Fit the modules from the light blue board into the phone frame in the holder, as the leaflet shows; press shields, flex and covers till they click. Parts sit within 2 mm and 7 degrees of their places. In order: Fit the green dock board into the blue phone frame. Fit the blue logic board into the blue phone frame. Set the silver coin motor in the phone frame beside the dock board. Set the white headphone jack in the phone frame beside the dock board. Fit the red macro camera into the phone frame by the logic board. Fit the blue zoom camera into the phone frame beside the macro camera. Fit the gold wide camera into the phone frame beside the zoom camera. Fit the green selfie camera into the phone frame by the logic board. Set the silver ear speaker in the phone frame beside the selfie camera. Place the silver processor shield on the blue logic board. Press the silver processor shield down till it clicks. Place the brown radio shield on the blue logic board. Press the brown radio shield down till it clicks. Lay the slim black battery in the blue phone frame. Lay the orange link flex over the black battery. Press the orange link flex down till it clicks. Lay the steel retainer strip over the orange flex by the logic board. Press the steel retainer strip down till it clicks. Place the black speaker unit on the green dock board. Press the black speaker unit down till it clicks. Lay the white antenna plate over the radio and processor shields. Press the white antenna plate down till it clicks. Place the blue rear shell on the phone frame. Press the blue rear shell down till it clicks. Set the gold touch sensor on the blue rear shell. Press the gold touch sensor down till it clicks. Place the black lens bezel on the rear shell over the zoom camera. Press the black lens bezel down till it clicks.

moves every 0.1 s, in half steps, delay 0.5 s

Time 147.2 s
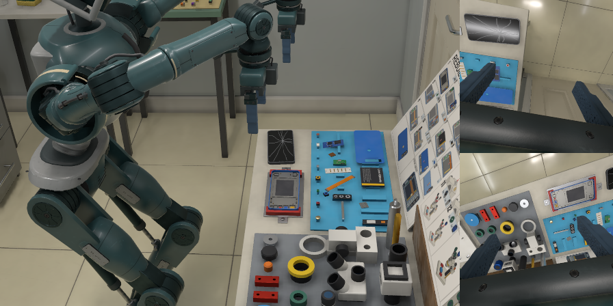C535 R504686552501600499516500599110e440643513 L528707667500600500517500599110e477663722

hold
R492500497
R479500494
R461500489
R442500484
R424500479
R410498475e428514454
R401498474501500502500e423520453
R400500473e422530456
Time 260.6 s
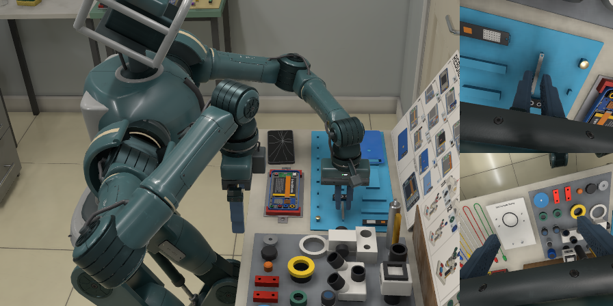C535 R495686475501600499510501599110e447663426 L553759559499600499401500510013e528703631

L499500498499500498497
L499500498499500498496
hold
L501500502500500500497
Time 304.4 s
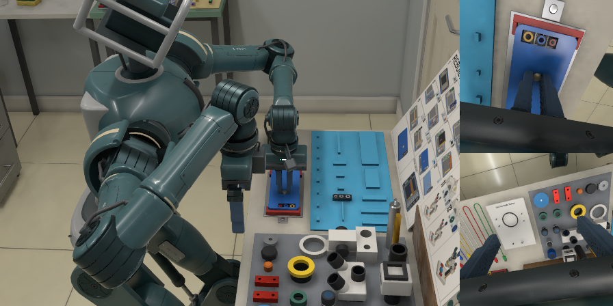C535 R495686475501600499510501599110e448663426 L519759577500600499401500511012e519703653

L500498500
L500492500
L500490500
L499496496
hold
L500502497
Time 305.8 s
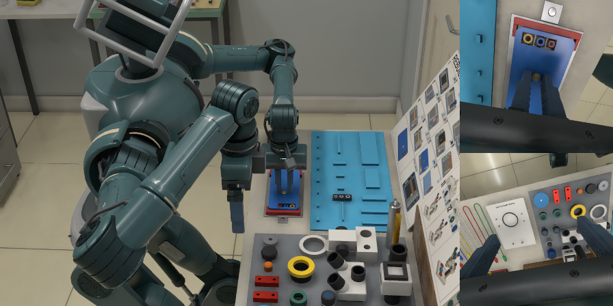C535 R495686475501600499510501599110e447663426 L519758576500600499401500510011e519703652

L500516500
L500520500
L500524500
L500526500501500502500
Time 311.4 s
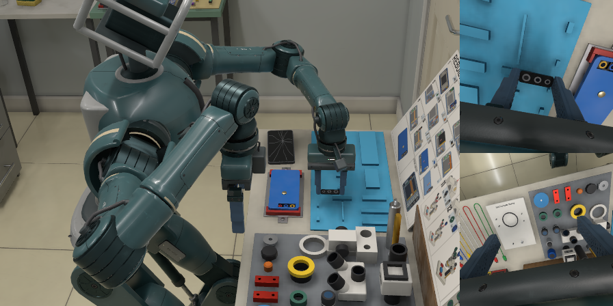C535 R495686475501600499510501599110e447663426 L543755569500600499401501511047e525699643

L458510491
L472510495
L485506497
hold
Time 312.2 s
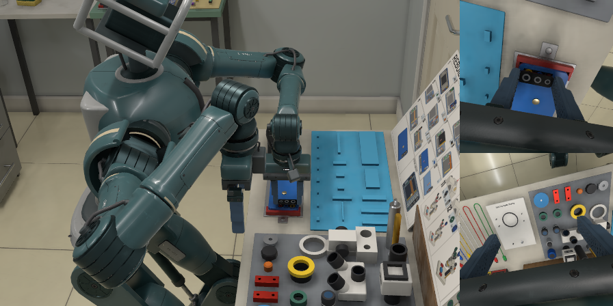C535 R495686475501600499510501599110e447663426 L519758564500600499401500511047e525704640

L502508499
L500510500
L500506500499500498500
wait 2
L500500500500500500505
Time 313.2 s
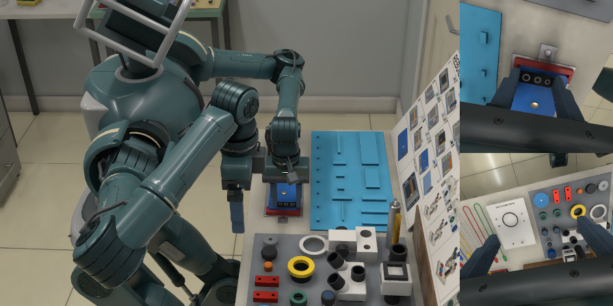C535 R495686475501600499510501599110e447663426 L519759564500600498401501511047e524705640

L500494500
L500490500
hold
L500500500501500502500
L500502500501500502460
L500500500501500502460
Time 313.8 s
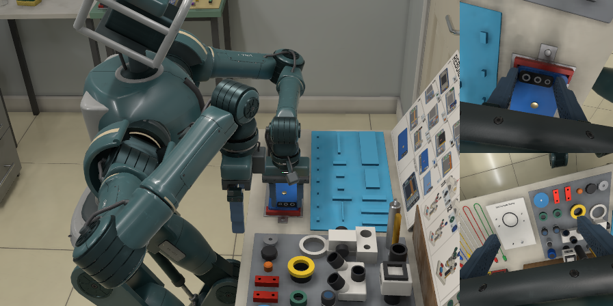C535 R495686475501600499510501599110e447663426 L519759564500600498401501511052e525705640

L500500500500500500460
L500500500500500500460
L500500500500498500467
hold
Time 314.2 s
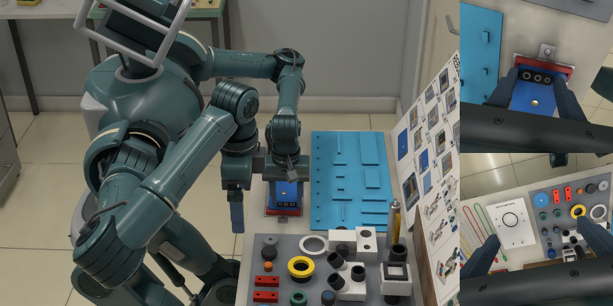C535 R495686475501600499510501599110e447663426 L519758564500600499401500511052e525704640

L500500500500500500500
hold
L500502500
L500506500
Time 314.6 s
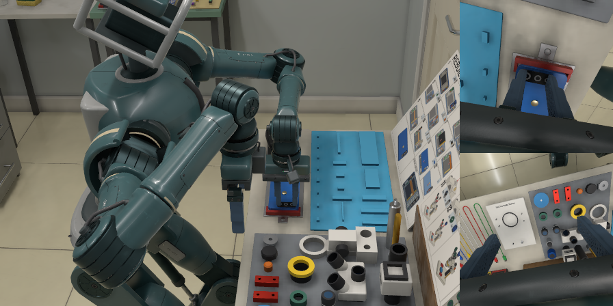C535 R495686475501600499510501599110e447663426 L519758564500600499401500511024e525704640

L500512500
L500514500
L500518500
L500522500
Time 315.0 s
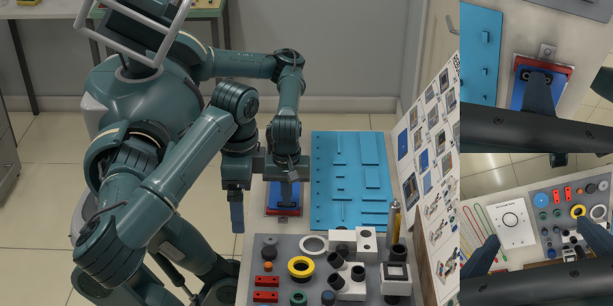C535 R495686475501600499510501599110e447663426 L519758564500600499401500510000e525704640

L500522500
L500524500
hold
hold
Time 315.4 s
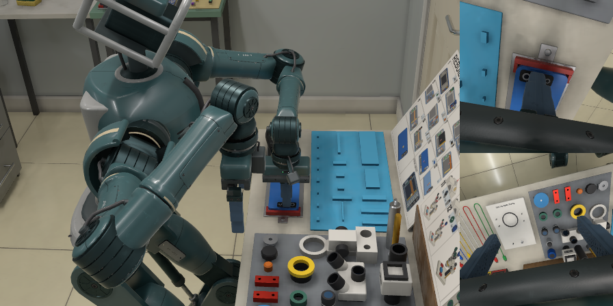C535 R494686476501600499510501599110e447663426 L519759564500600499401500510000e525705640

L500512500
L500502500
L500494500
L500486500
L497474500
L493462501500500500540
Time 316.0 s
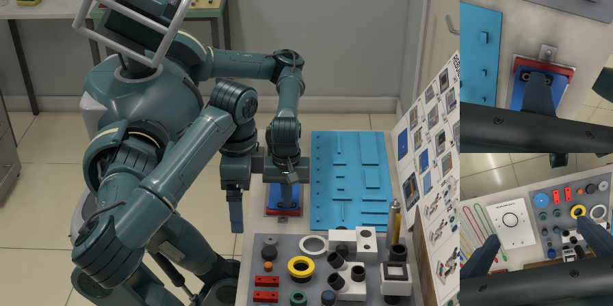C535 R494686476501600499510501599110e447663426 L519759564500600499401500510000e525705640

L487444500500500500540
L483428502499500498540
L480426501499500498540
L483434502500500500540
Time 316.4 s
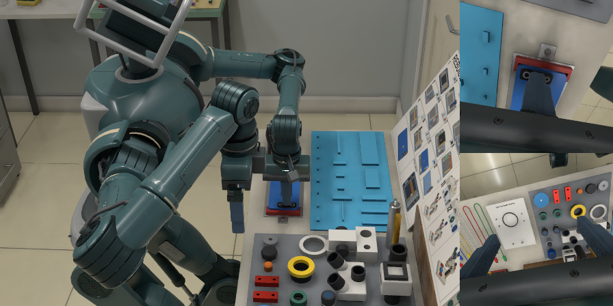C535 R495686475501600499510501599110e448663426 L519757564499600499401500510000e525704640

L487452500501500502535
L490470501
L494486500500500500500
hold
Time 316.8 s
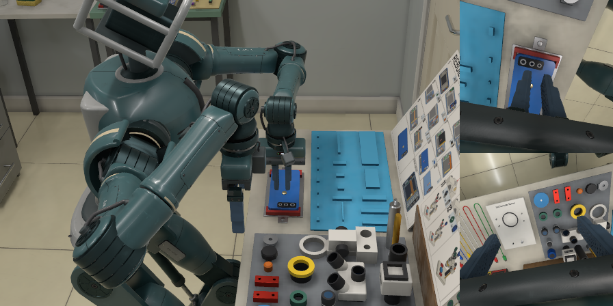C535 R495686475501600499510501599110e447663426 L516742564500600498401501510025e527697639

hold
hold
hold
hold
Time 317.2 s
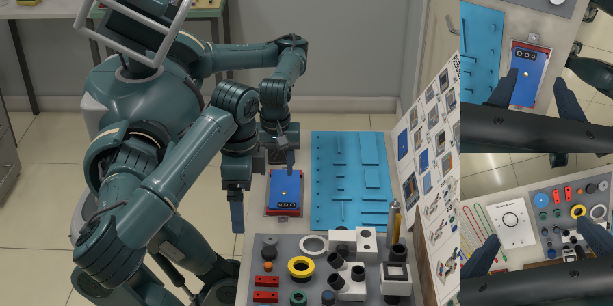C535 R495686475501600499510501599110e447663426 L513734565500600499401500510056e528693638

hold
hold
hold
hold
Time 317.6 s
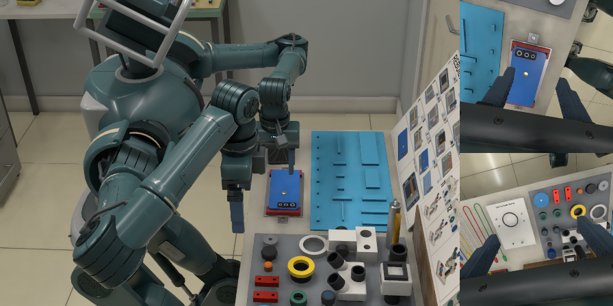C535 R495686475501600499510501599110e447663426 L513734564500600499401500510060e528693638

hold
hold
hold
hold
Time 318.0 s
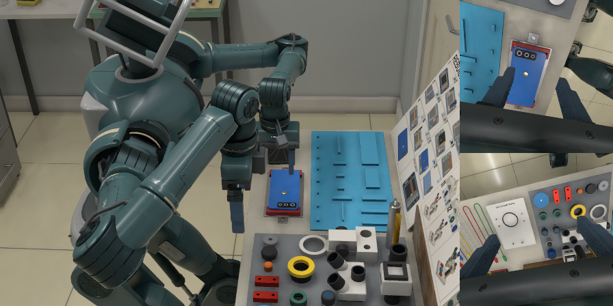C535 R495686475501600499510501599110e447663426 L513734564500600499401500510060e528693638

done
